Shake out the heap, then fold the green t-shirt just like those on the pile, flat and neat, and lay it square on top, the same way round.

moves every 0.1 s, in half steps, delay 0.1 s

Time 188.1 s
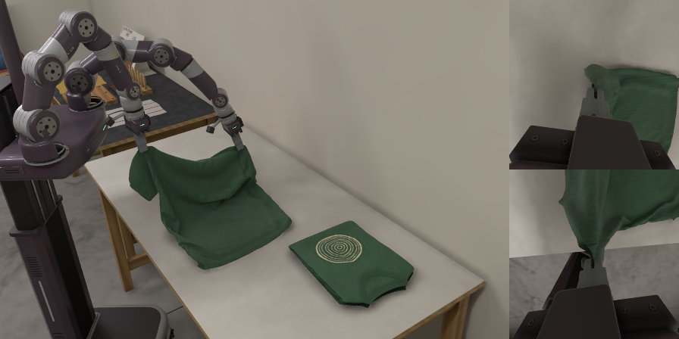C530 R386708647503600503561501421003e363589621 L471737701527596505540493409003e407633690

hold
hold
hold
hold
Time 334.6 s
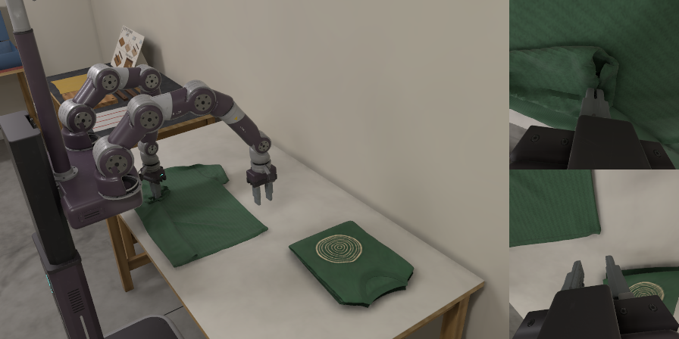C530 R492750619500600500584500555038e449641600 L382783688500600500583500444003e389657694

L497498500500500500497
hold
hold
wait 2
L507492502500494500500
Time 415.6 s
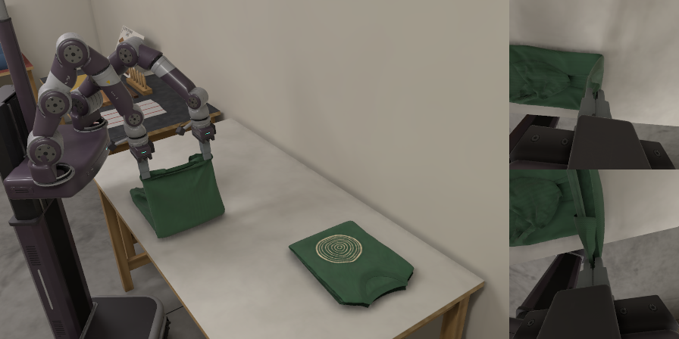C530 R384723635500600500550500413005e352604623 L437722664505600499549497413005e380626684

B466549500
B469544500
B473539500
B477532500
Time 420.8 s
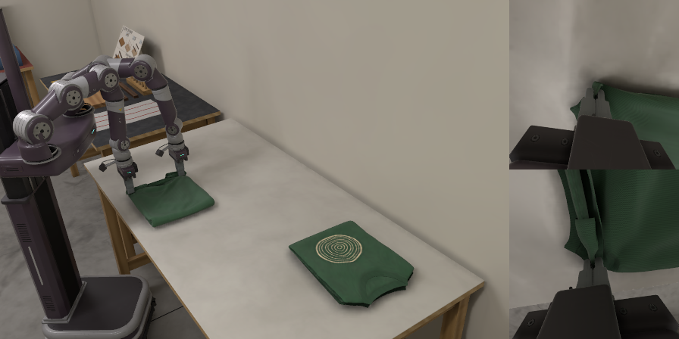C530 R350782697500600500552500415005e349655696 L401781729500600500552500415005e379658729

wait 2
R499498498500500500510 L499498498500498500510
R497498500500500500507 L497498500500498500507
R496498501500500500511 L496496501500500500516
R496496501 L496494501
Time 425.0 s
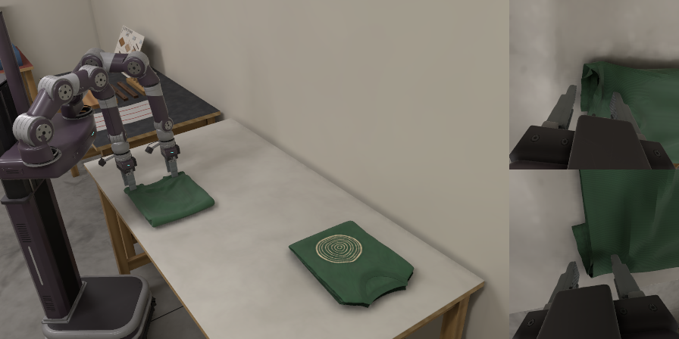C530 R350782704506599491556489418054e339658698 L393781728505599491544490411056e372658733

hold
R496498498
hold
hold
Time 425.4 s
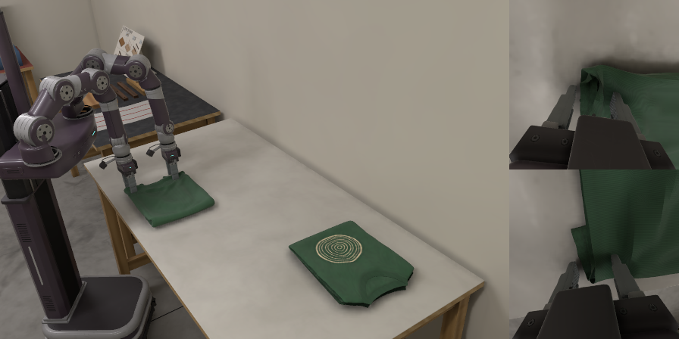C530 R349784704506599491556489418054e338658698 L393783727505599491544489411056e372659733

hold
R499500498 L497500500
L497502500
R499502498 L499502498
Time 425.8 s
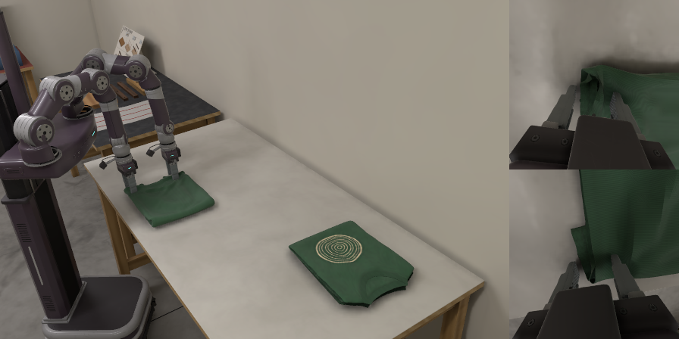C530 R350784704506599491556490418054e338658698 L393783728505599491544489411056e372659733

R499502498500500500492 L499502498500500500492
hold
R497500497500500500492 L499500498500500500497
hold
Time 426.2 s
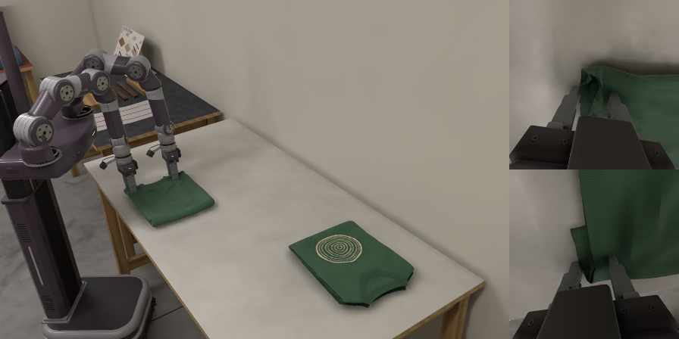C530 R350785704506599491556489418045e339659698 L393784728505599490544489411046e372660733

R499500498502500499492 L497500497500500500492
R499502498 L497502497
R499502498500500500497 L499502498500500500497
L499502498
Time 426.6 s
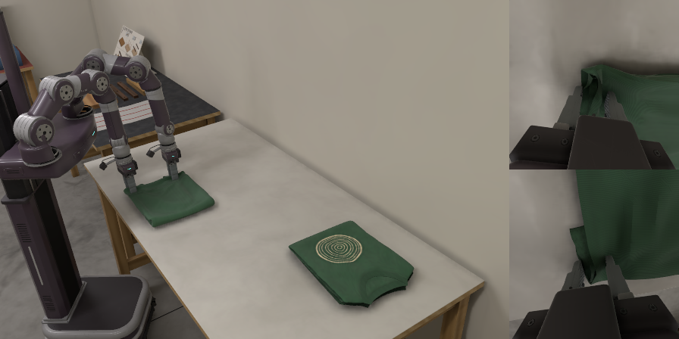C530 R350785704506599492556489418034e338659698 L393784727505599490544489411035e372660733

R499500498500500500493 L499502498502500499492
hold
R497502500500500500492 L497502500500500500492
hold
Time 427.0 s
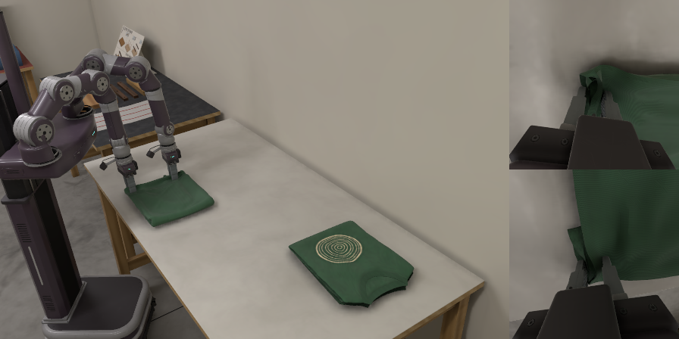C530 R350785704506599491557489418019e338660698 L393784727505599490544489411020e372661733

R499502498500500500497 L497502500500500500497
hold
R499502498503500500493 L497502500501500502492
hold
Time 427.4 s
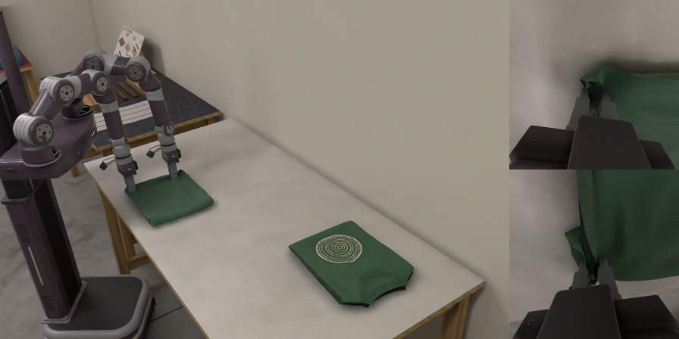C530 R350785704506599491557489418012e339660698 L394784727505599490544489411012e372660733

R499502498500500500497 L497504500
hold
R497502500500500500497 L496504501502500499495
hold
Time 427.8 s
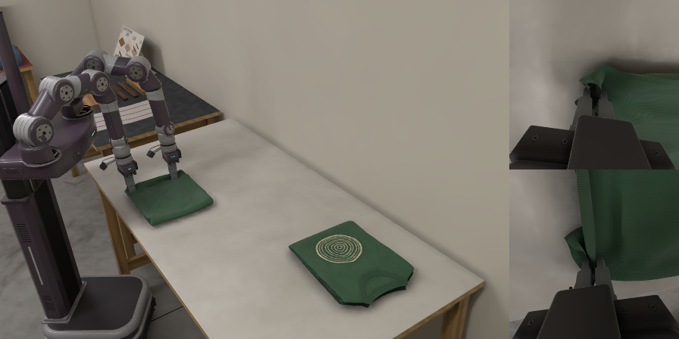C530 R350785704506599491557489418007e338659698 L393784727505599490544489411008e372660733

R497502500501500502497 L497502500500500500497
hold
hold
hold
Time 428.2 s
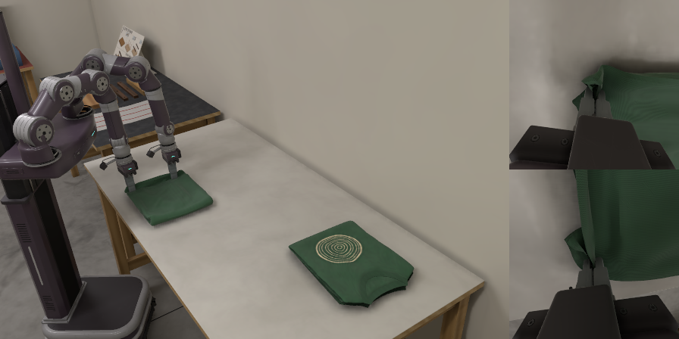C530 R350785704506599491557490418006e339659698 L393784727505599490544488411006e372660733

L496504501503500500497
hold
R497504497500500500500
hold
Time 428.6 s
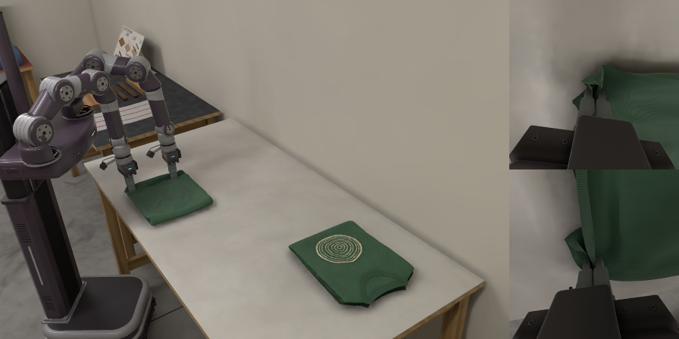C530 R350785704506599492557490418006e339659698 L393784727505599490544489411006e372660733

hold
hold
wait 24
R497488497503502500500 L499488498504500502500
R499474496505502503500 L500474497505500503500
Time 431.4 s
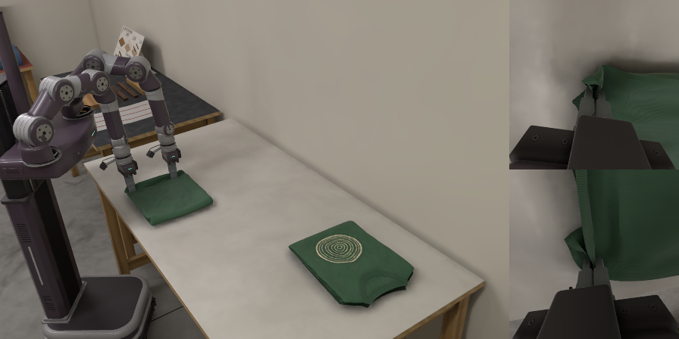C530 R350785704506599492556490418006e338658697 L393784727505599491544489411006e373659732

R502468493507502505500 L500466494507500505500
R502466493505502503500 L502464493508500503500
R499464493505502503500 L500464494507500502500
R501466492504502505500 L499466493505500503500
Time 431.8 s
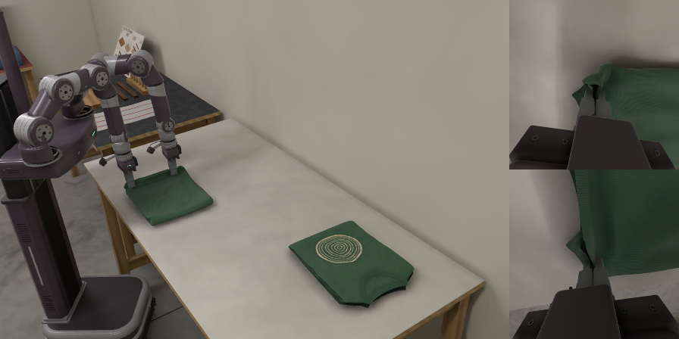C530 R350778703503600496555495417006e341650695 L394777726502600496545495411006e377651729

R500470494504502505500 L500468494505500503500
R500474494504502505500 L500474497505500503500
R500478494504502502500 L502478496504500502500
R498490494 L497488497
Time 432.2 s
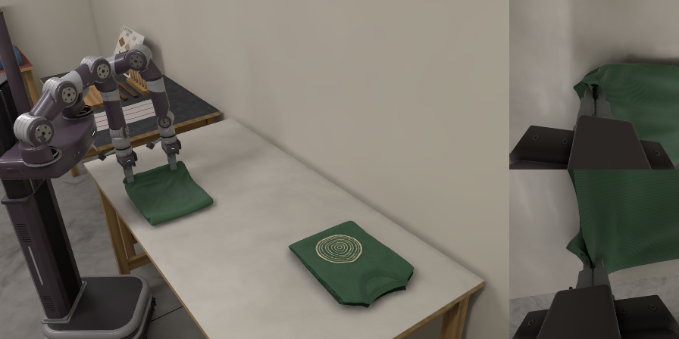C530 R351771702501600499554499416006e344644694 L394771726500600499545499411006e376646727

L499494498
hold
hold
hold
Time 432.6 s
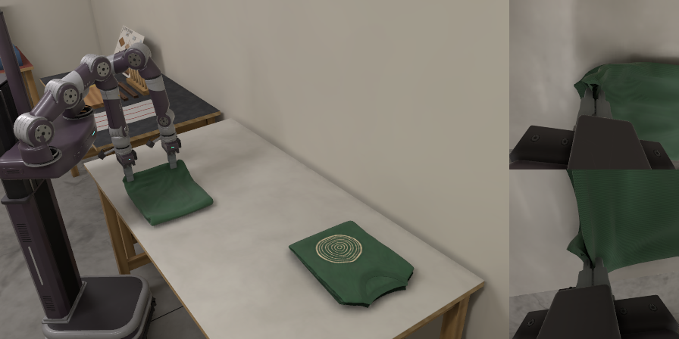C530 R351771702500600500554500416006e344644694 L395770726500600500545500411006e376645727

hold
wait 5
R502512493 L500514494501498502500
R505528485 L504528489503496500500
R508534482 L505534488502496499500
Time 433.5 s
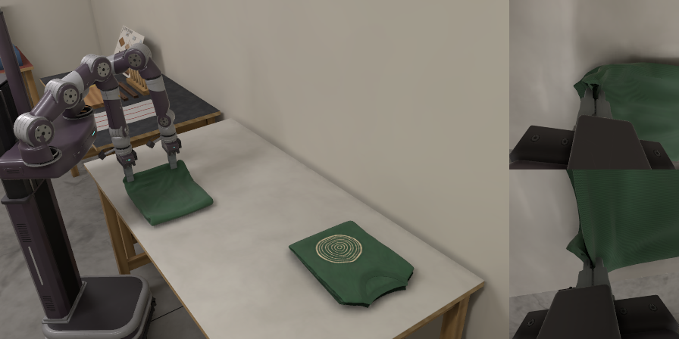C530 R351773701500600500554500416006e346647694 L395772725499600500546501411006e377649726

R508532482500500500500 L505534488500496500500
R510532484 L505532488500496500500
R508530485500500500510 L504530489500496497506
R503516492500500500506 L500518494
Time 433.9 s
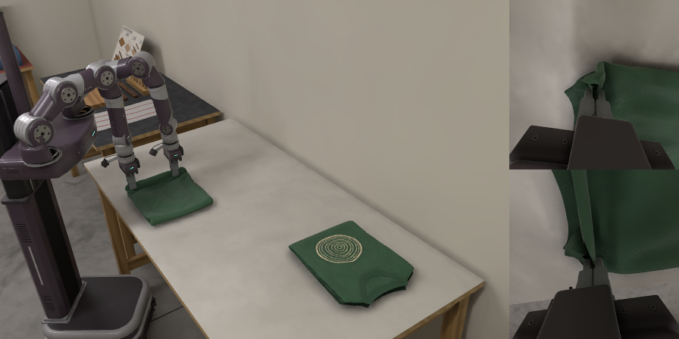C530 R354780698499600500554500416006e348654691 L396780723499600501549501413006e379656724

R499502498500500500513 L497502500500500500512
R496496501 L496496501
R495494504502500499514 L496494501
R495492507 L492492507
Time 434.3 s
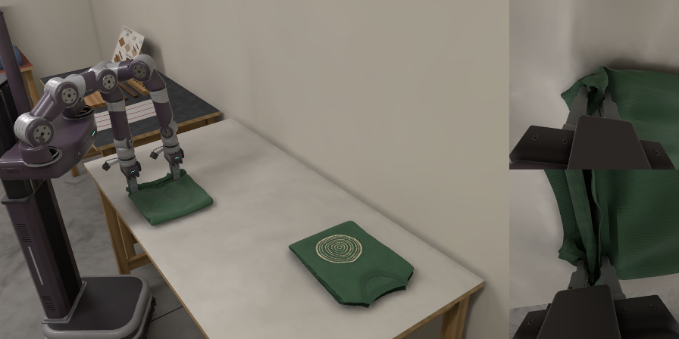C530 R354781698499600500554500416026e348654691 L396781723500600500549501413023e379656724

R494490511 L489488509500500500504
R491490511 L489488509
R491488511500500500509 L489486509500500500508
R494484511500498500500 L488482508500502500500
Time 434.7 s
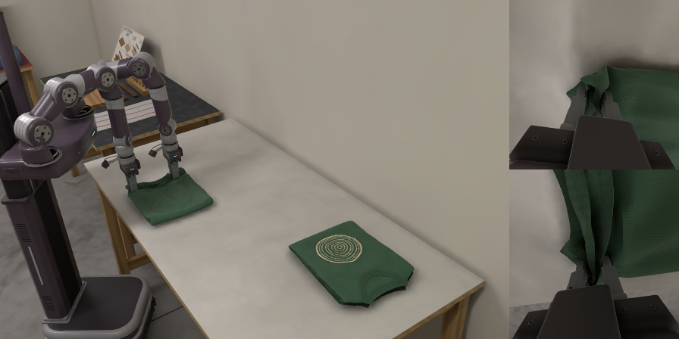C530 R353779700500600500554500416036e347652694 L395779725500600500549500413036e378654726

R496478511500494500508 L490478506500504500507
R498476510500494500500 L490476506500504500500
R495478507500494500500e502480511 L491478505500504500500
Re504488510 L493486501
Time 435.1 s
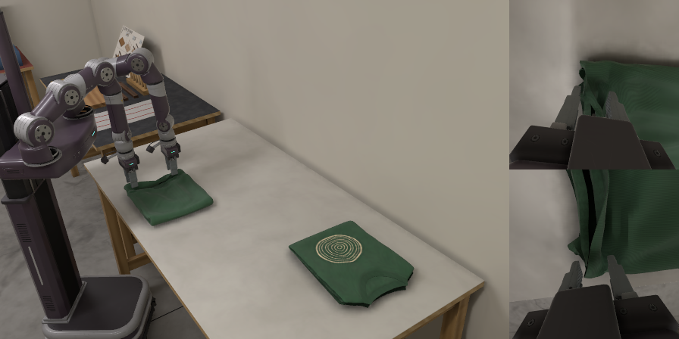C530 R352774703500600500557500418043e346647696 L392774727500600500547500412043e377649727

hold
R499496498500498500507 L494494500500500500507
R500482503500496500500 L494482502502502499500
R497482505500496500500 L493482504502504499500
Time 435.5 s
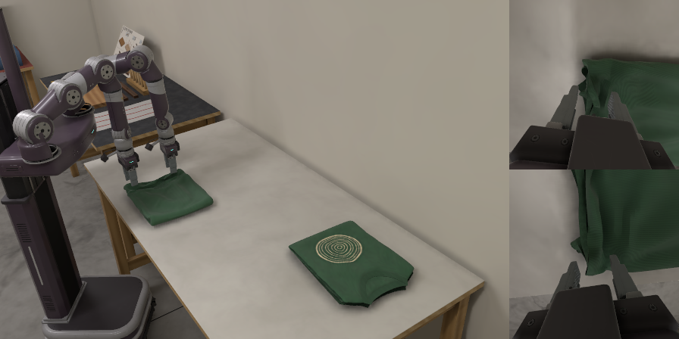C530 R352773703500600500559500419050e346646696 L392773727500600500546500411050e377647728

R495490504
L497496500
hold
hold
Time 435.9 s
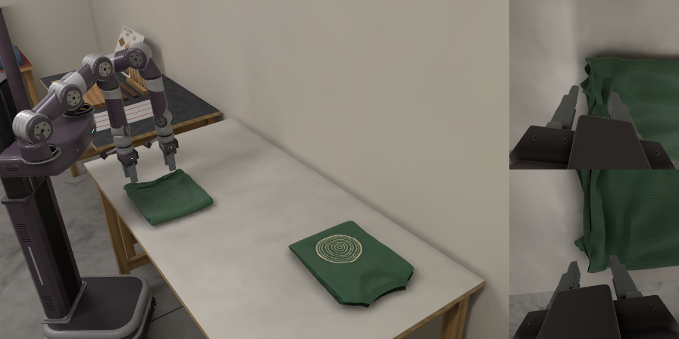C530 R352771704501600500560499420050e345645696 L391771728500600501545500411050e377646728

hold
R497498497500500500500
hold
hold
R497508503496498498500e501500502 L497506497494502500500e492510509
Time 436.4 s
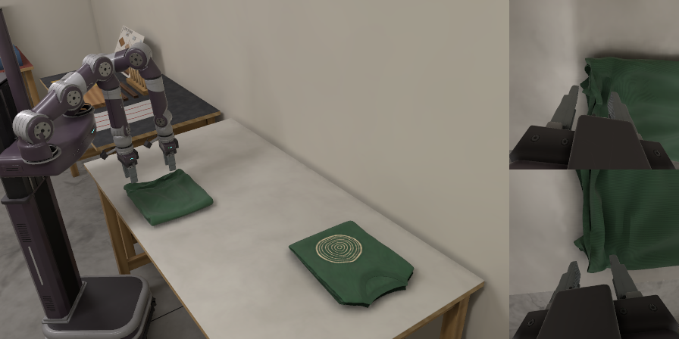C530 R352771704501600500560499420050e345645696 L391771728500600501545500411050e377646728

R498516504493494492500 L497514500490506498500
R500518506491494489500 L495514504490506495500
R501516504491494489500 L494514502489506494500
R501516504491494489500 L497514500488506495500
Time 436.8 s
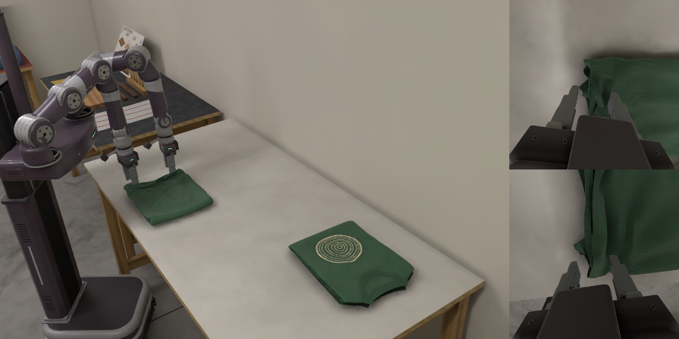C530 R352775706506600493563491423050e342649699 L391774728503600493541492409050e372650732

R498518504492494491500 L494518500488506495500
R500522503 L496520498e495524512
R500524500499500498500 L495524497
R500526497 L497526497
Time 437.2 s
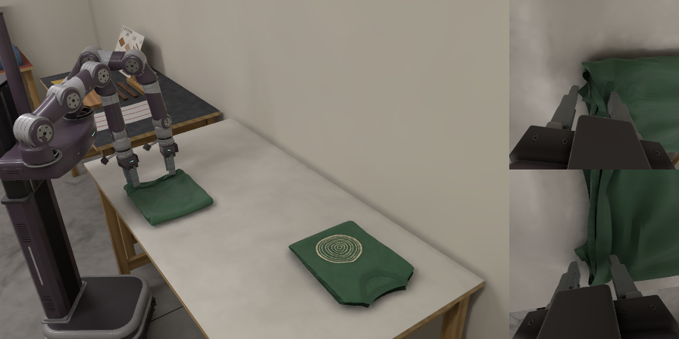C530 R353781706510599490564485425050e340655702 L391780728505599487538486409050e370655735

R499524496 L497524497
R499514498 L497514497
hold
hold
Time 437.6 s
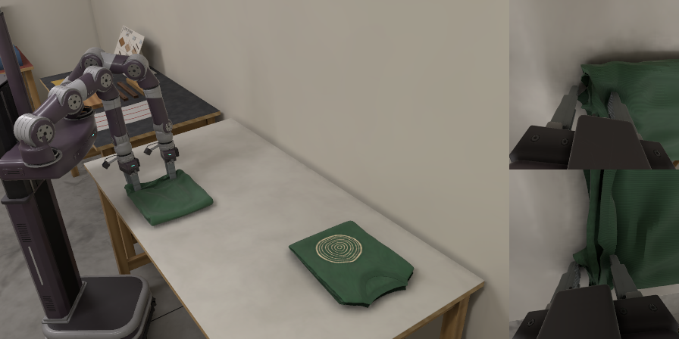C530 R353784706510599490564485425050e341658703 L391783728505599487538486409050e370659735

hold
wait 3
R497500497
L499500498
R497502497 L499502498
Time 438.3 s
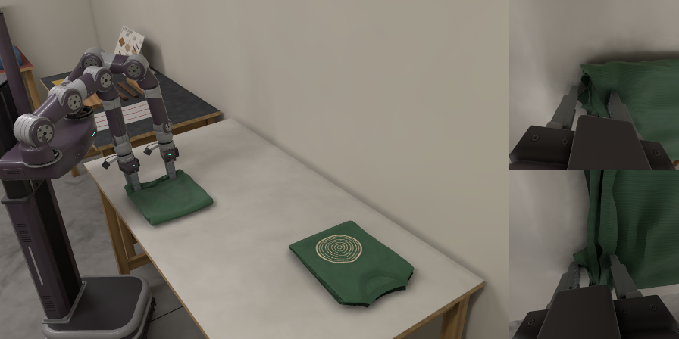C530 R353784706510599490564486425050e341658703 L391783728505599487538486409050e370659735

L497504497
hold
R499500498 L499502498
R499502498500500500492 L499502498500500500492
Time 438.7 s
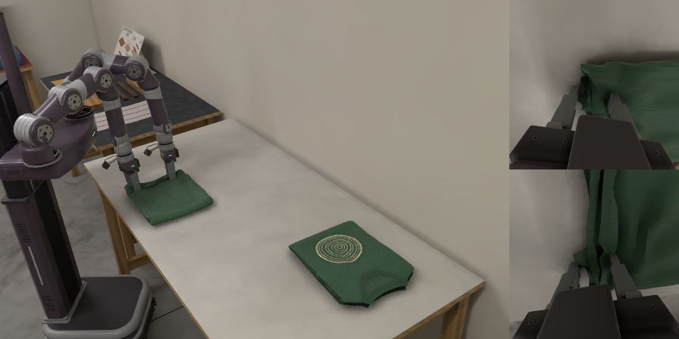C530 R353784706510599490564486425050e341658703 L391784728505599487538486409050e370660734

hold
R499502496
R499502496500500500497 L499500498
L499502498
